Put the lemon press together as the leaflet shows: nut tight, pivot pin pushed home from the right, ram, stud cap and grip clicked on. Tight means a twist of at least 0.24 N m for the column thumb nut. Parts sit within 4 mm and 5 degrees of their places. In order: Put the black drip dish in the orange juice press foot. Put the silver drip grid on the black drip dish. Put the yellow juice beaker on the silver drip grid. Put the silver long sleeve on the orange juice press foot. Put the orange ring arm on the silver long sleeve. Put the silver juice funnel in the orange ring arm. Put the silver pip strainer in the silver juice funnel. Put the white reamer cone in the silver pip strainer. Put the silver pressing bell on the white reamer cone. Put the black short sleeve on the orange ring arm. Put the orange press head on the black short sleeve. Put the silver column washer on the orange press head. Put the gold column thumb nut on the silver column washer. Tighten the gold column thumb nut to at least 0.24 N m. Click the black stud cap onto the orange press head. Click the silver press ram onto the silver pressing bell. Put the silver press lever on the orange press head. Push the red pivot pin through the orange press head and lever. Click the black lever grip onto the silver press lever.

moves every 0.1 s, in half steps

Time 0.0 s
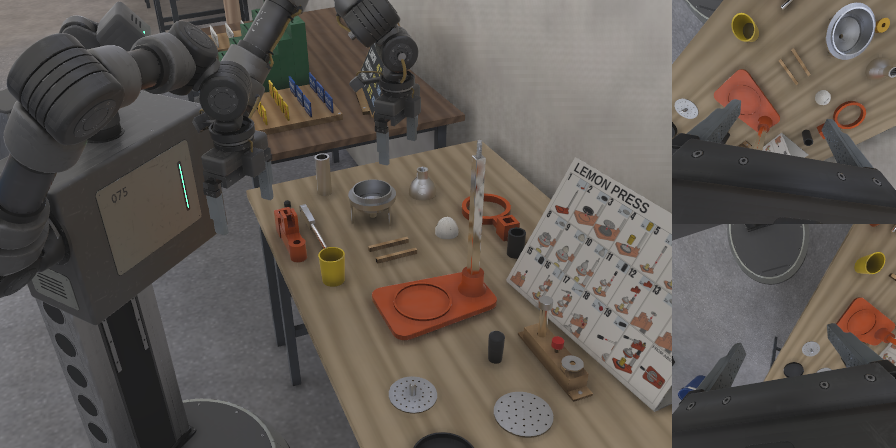C533 R451658500500600500553500585110e415578447 L520674581500600500553500585110e478585626

hold
R500496500 L500496500
R500486500e500486500 L500486500e500486500
R500470500e500470500 L500470500e500470500
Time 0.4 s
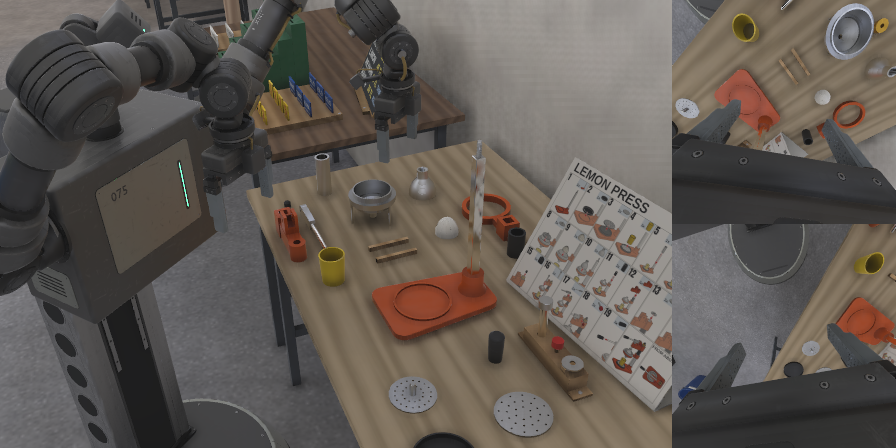C533 R451655500500600500553500585110e415577447 L520672581500600500553500585110e478584626

R498458500e500458500 L498458500e500458500
R498448500e496454501 L498448500e496454499
R500448500e496454501 L500448500e496454499
R500454498e498456500 L500454498e500456498
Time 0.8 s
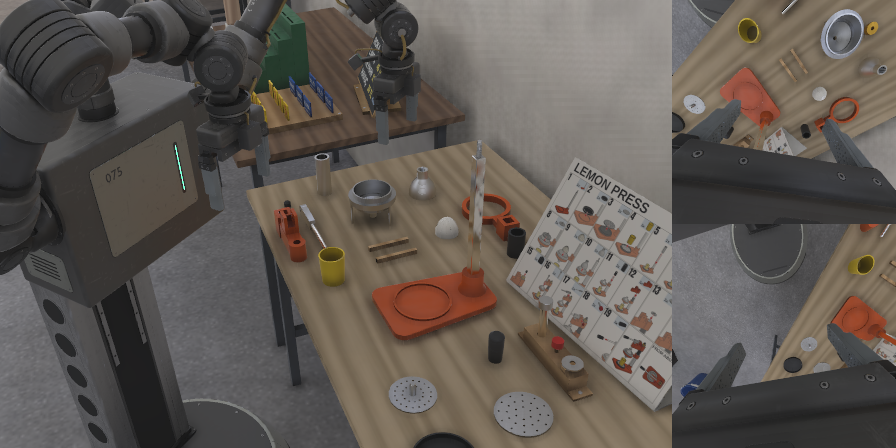C533 R451645500500600500553500585110e414568447 L520662581500600500553500585110e477574626

R500458498e498456500 L500456498e500456500
R500458500e500456500 L500456500e500456500
R500458500e502458500 L500458500e500458500
R498456500e500458500 L500458500e500458500
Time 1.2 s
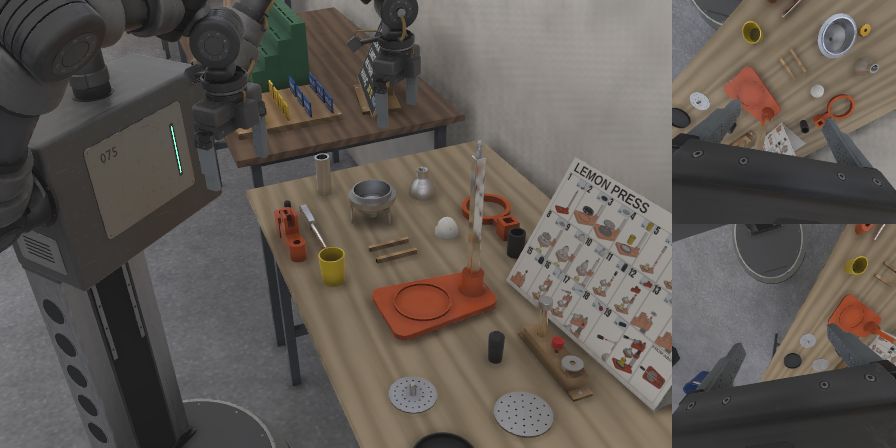C533 R451636500500600500553500585110e414559447 L520653581500600500553500585110e477565626

R500458500e500458500 L500460500e502460500
R500458500e500458500 L500458500e500458500
R500462500e502460500 L500460500e500458500
R500464500e502460500 L500462500e502460500
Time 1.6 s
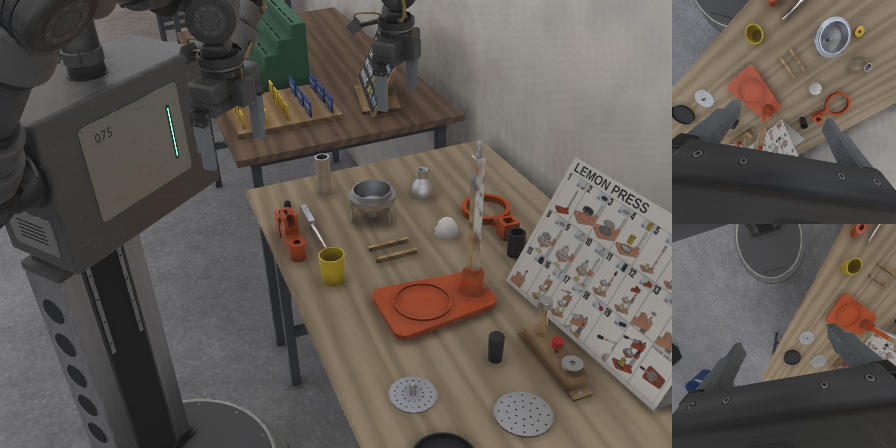C533 R451628500500600500553500585110e414550447 L520644581500600500553500585110e477557626

R500470498e508464497 L500470500e507464503
R500482500e506476497 L500482500e507478503
Re504492499
R500500500
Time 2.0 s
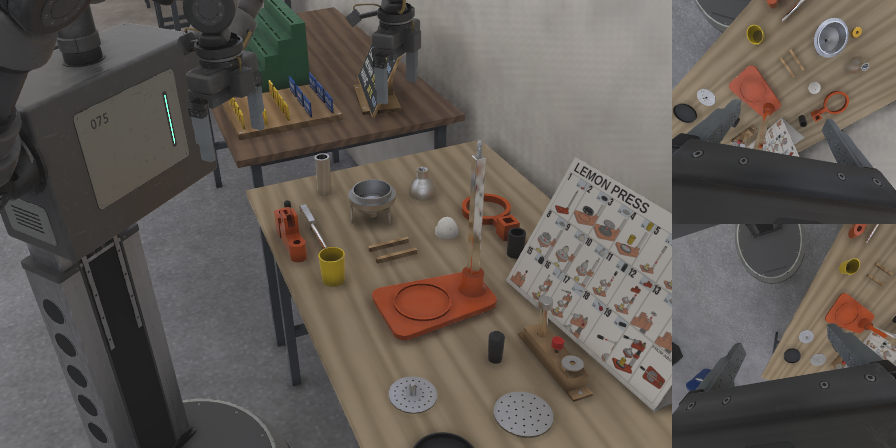C533 R451625500500600500553500585110e415545447 L520641581500600500553500585110e479552626

hold
L498498498
hold
hold
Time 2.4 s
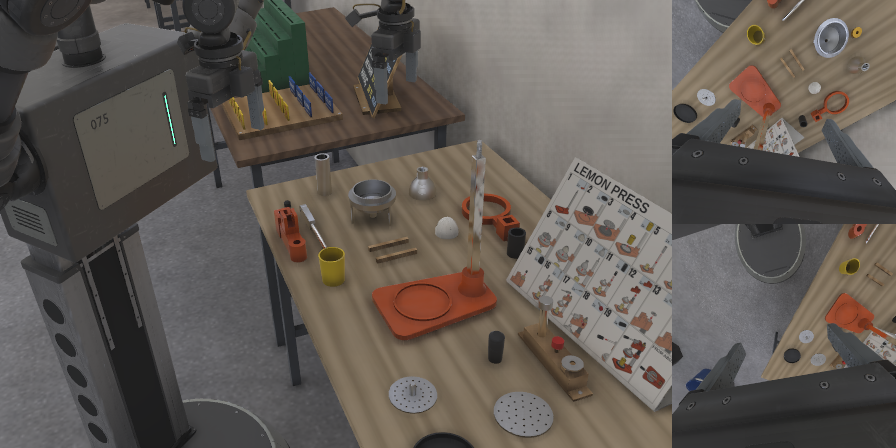C533 R451624500500600500553500585110e415545447 L520641581500600500553500585110e478552626

L500498502
L501496504498498500500
L499494508494496499500
L498494511492496499500
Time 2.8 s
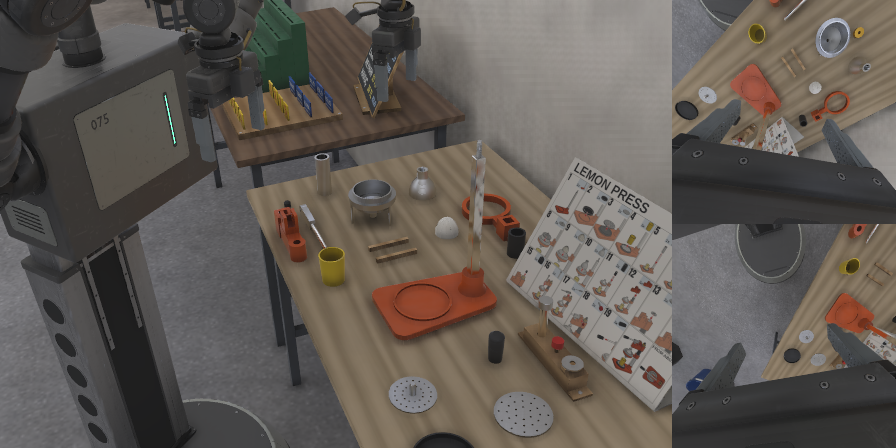C533 R451624500500600500553500585110e415545447 L520640582500600497552502585110e477552628

L498494513492494499500e482508525
L500492514490492500500e479508528
L498490514488492500500e478514536
L499490516486492498500e477520543
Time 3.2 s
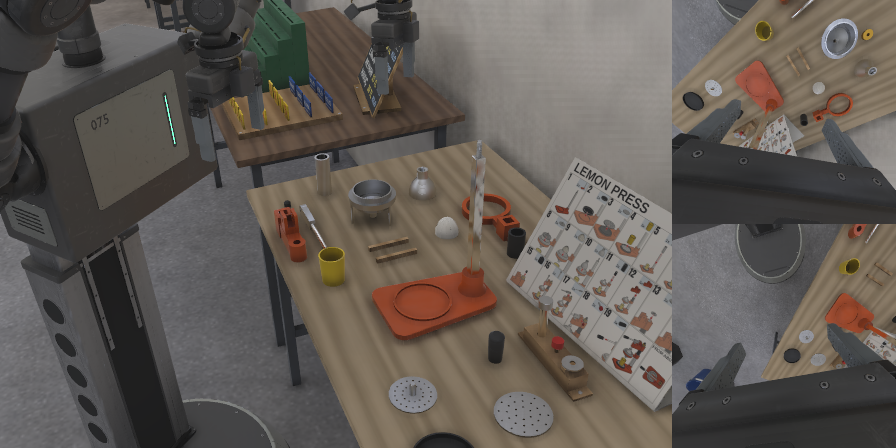C533 R451624500500600500553500585110e415545447 L519639585501599489548509588110e474555635

L497492517484492499500e474526547
L497494517480492502500e474530549
L497494515478492502500e475536551
L496496513478492500500e475542551
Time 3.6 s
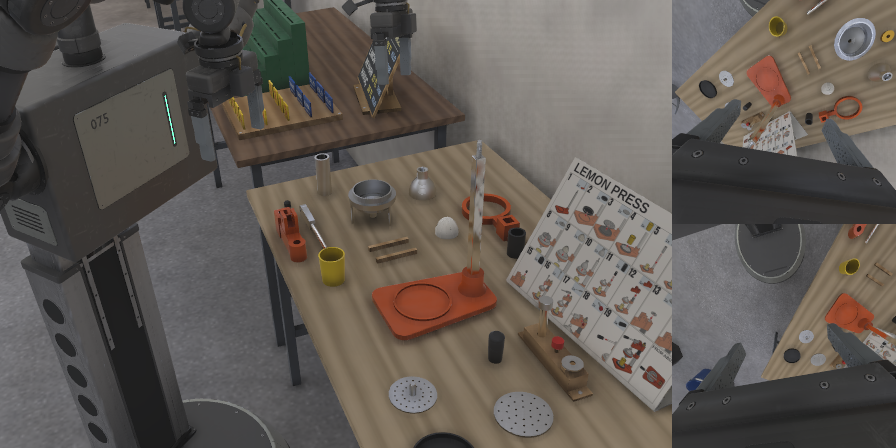C533 R451624500500600500553500585110e415545447 L519637589502597474542523588110e468561645

L495498507476494500500
L494498503474496503500
L496498499472498503500
L497500492470500503500
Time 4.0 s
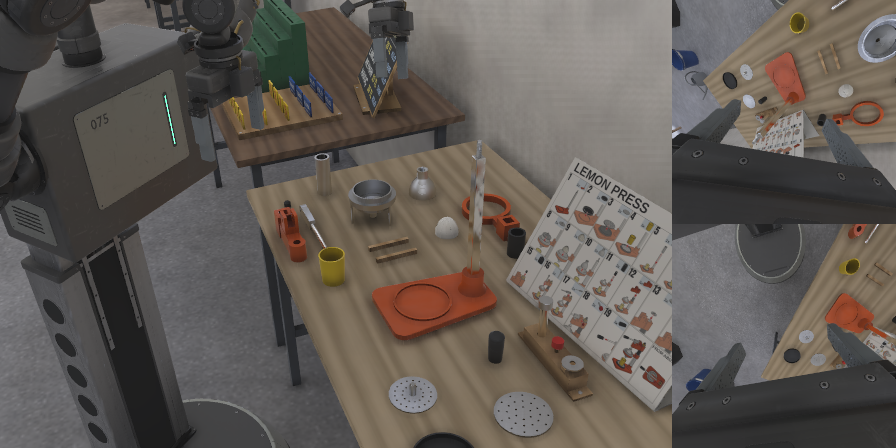C533 R451624500500600500553500585110e415545447 L518637589501590456540540583110e464573656

L497500484468502504500
L496500478468504502500e498576535
L497498472468506502500e505580530
L498496466470508501500e514578522
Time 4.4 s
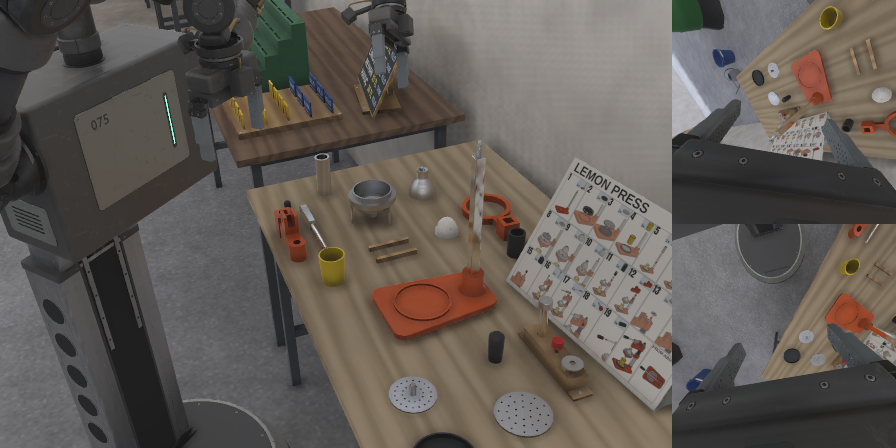C533 R451624500500600500553500585110e415545447 L518637584498577436541559570110e463589663

L499492458470512501500e523576514
L498488452470516501500e530572507
L497484446472518501500e538568497
L493480440474520501500e543562492
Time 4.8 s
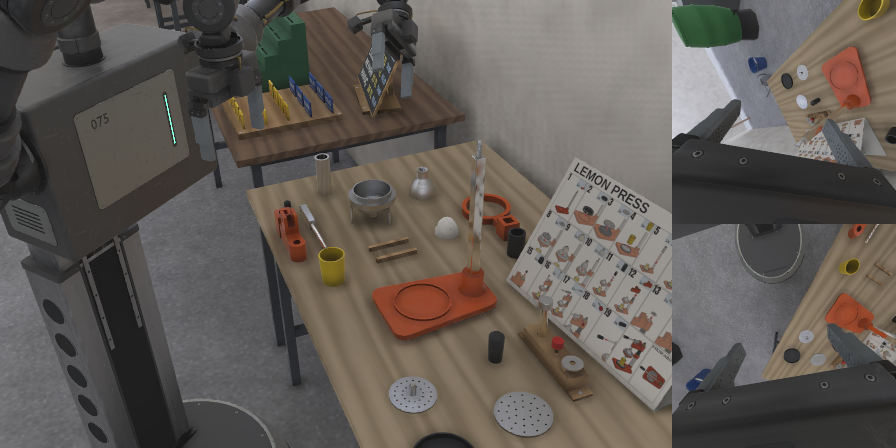C533 R451624500500600500553500585110e415545447 L517634574489562422548572550110e470604665

L493478436475522498500e549554479
L494476434477524498500e557546476
L495482428482524499500e565536464
L496492419487526498500e575528452
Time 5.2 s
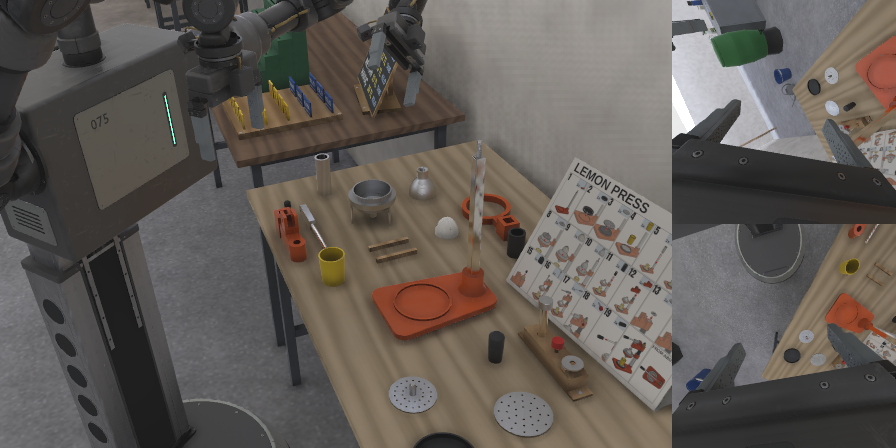C533 R451624500500600500553500585110e415545447 L516630560476550417555578530110e481614659

Re500500500 L494506408493528497500e584516436
L496522399502530498500e592502421
L496534397511530494500e594482410
L493546404519528493500e584468402
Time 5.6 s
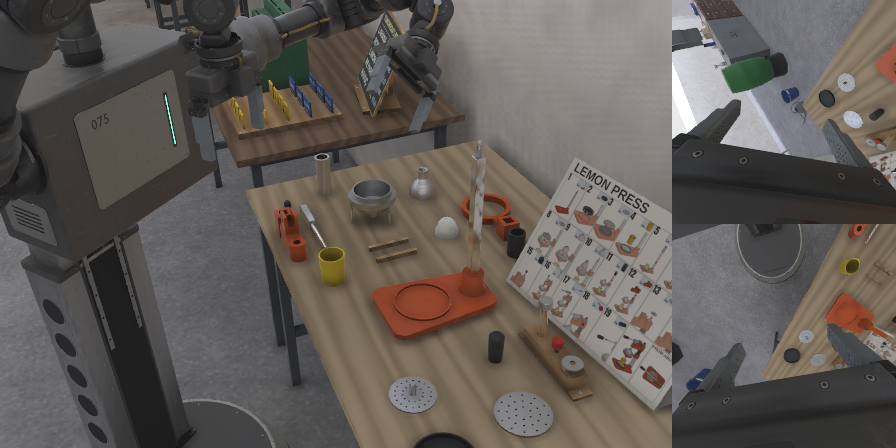C533 R451624500500600500553500585110e415545447 L515636539460553426563575520110e500614643

L493550414524524488500e572458400
L495548428527522483500e560446400
L498546443531520480500e546434405
L503540457533518478500e533426409
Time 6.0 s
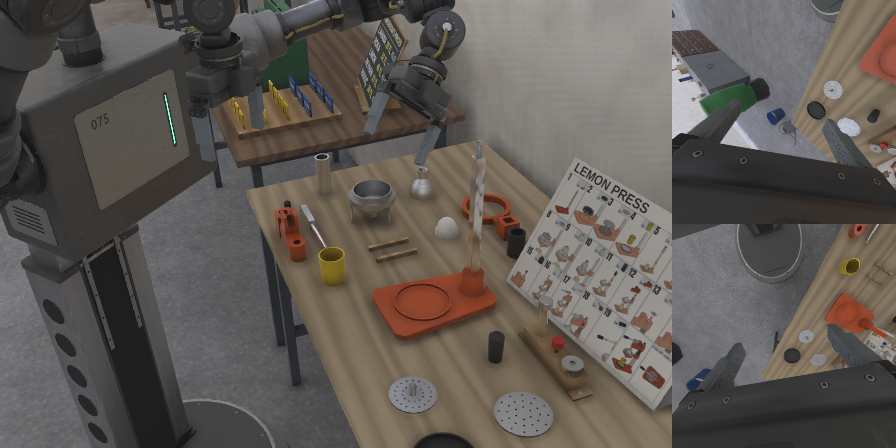C533 R451624500500600500553500585110e415545447 L514646525457572445575562523110e513604622

L511534470532516476500e521424411
L517528481532514474500e510422417
L523520494532510472500e501424425
L529512503529508470500e494430432
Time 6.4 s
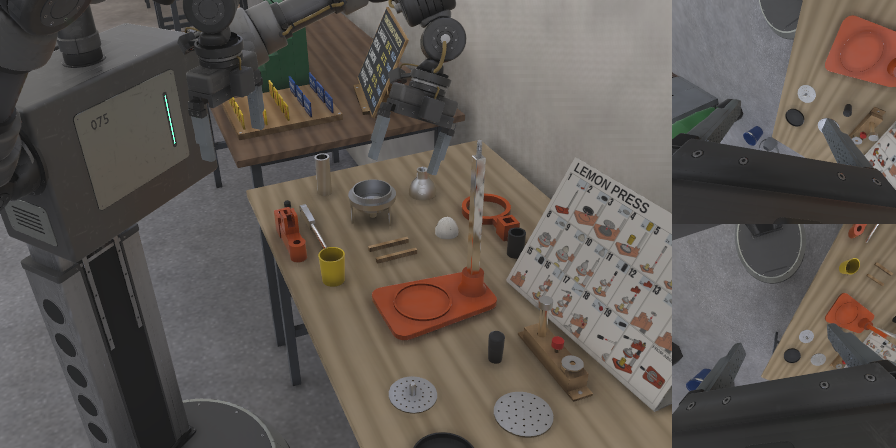C533 R451624500500600500553500585110e415545447 L518651522468589468587541527110e515588605

L534504508529506470500e487430437
L537498514528506473500e481432440
L535492516524504475500e479438449
L534488518522502478500e478448457
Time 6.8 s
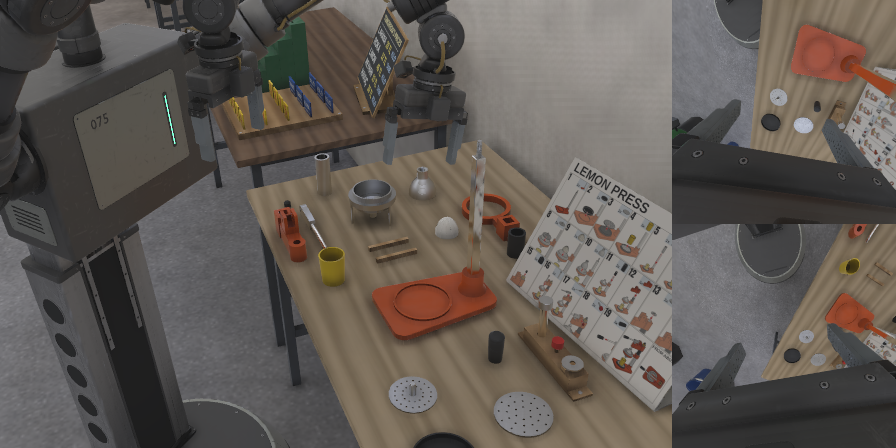C533 R451624500500600500553500585110e415545447 L526650525485598486594519530110e512574593

L532484519519502478500e477454463
L529484517515500481500e478460469
L525484516514500485500e481468475
L519486513512500488500e486476480
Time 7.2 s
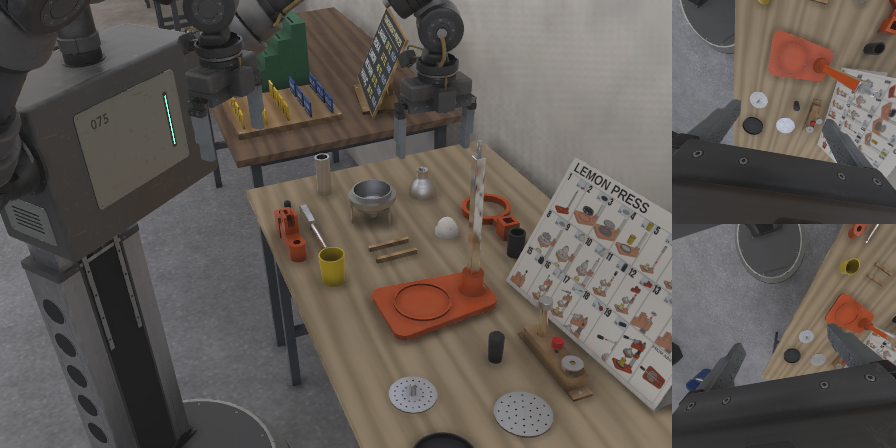C533 R451624500500600500553500585110e415545447 L532647528497600497595504530110e508565586

L512490510509500492500e489482486
L507494505503500495500
hold
hold
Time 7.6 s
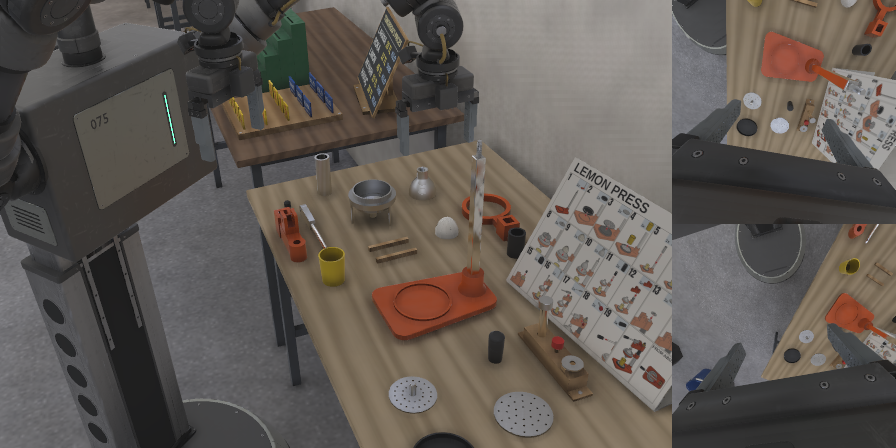C533 R451624500500600500553500585110e415545447 L533646529500600500595500530110e506563585

hold
hold
B501500499
B508500493
B522500481
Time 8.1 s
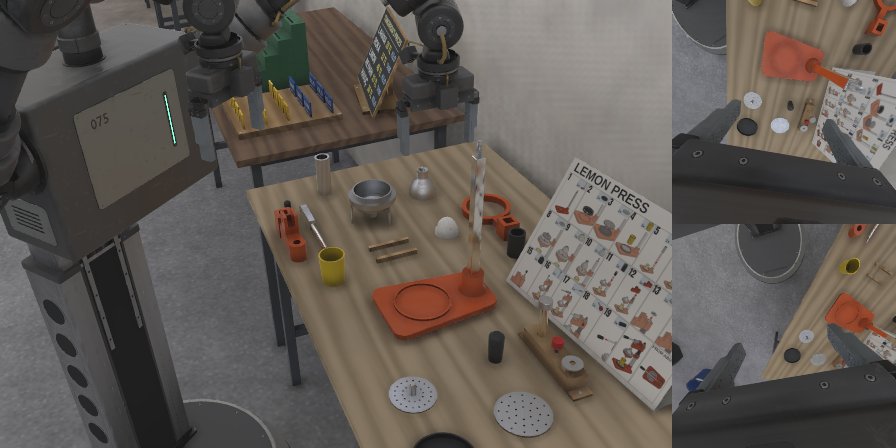C533 R451624500500600500554500584110e415545446 L534646528500600499595500530110e507563583

B537499467
R510504488 L510506488 B549498456
L509506484 B556497449
B559497448
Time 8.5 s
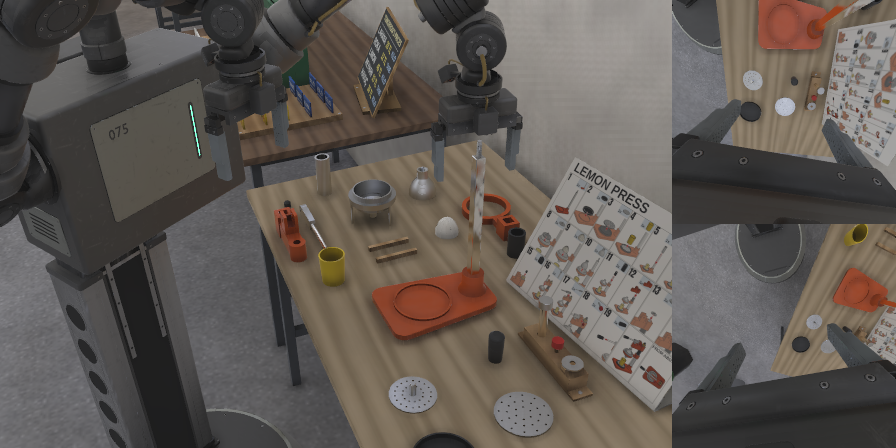C533 R463625480500600500563500577110e420545432 L548646498500600499598500518110e528563557

B557497451
B549498458
B537499468
L497498507 B522499481
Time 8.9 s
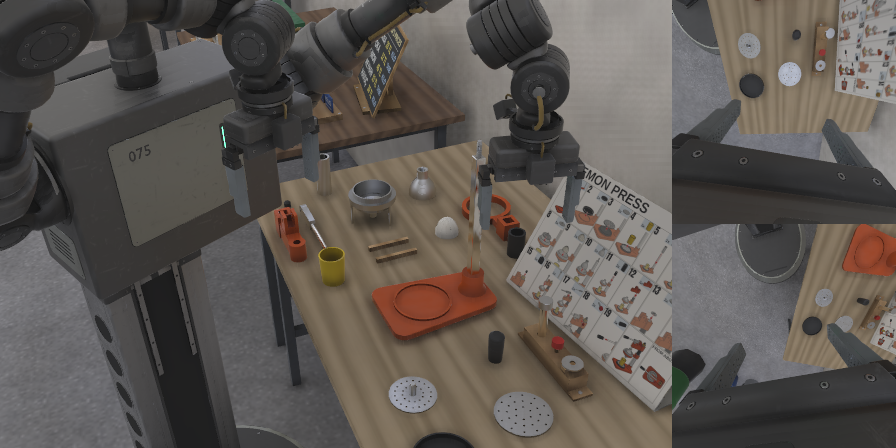C533 R472625456500600501573500569110e423545415 L559646464500600500600500506110e546563525

B508500494
L494494513 B500500505
B499500515
B500500525
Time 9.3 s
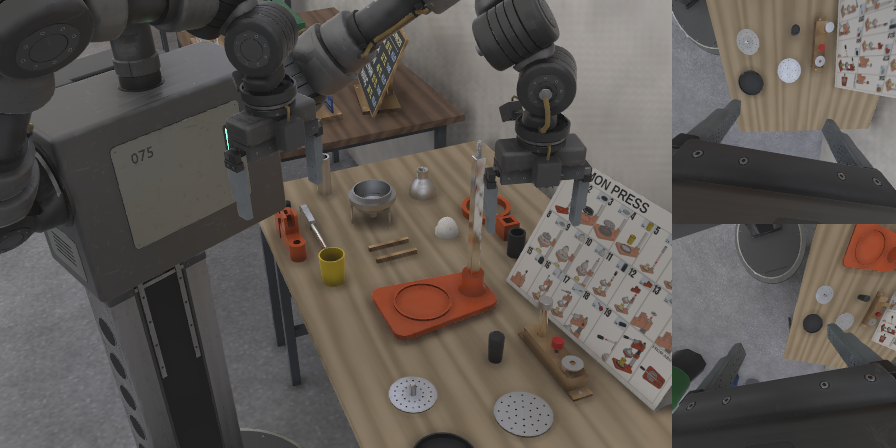C533 R472624457500600500572500569110e425545413 L560646465500600500600500506110e547563525

L504504497 B500500534
R508502497 L506506497 B500500542
R502500502 B500500549
B500500557
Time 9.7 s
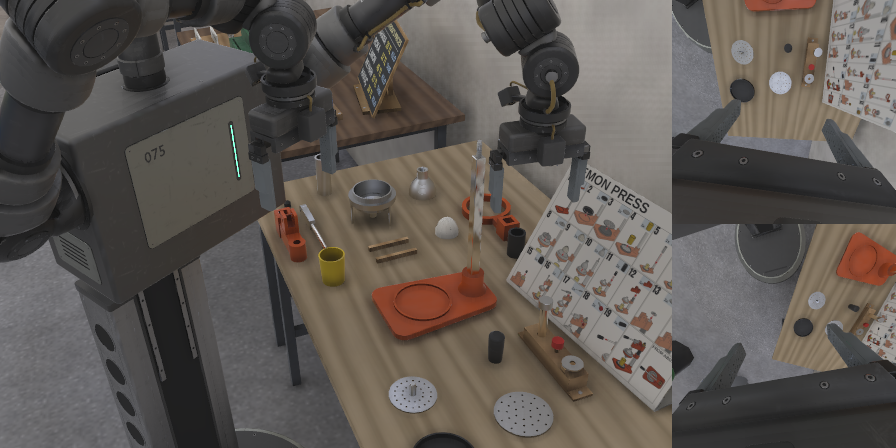C533 R479625463500600501564500577110e436545416 L564646482500600500598500518110e545563541

L497496507 B500500564
B500500569
B500500574
R502500500 B500500579
